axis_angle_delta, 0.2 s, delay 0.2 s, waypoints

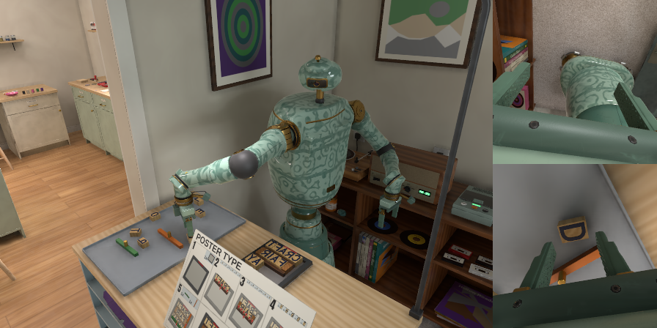R -53 -618 920, 1 1 -100, 95 -31 0, 53. L 331 207 762, 0 0 -100, 0 -100 0, 110. Base. Camera 962 -1146 1711, -70 57 -42, 65 76 -4

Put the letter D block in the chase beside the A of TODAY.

right position: 0.2 0.6 -2.6; rotation: 0.04 0.01 -1.00 0.9
left position: 0.0 0.0 0.1
base: 0.0 0.0 0.0
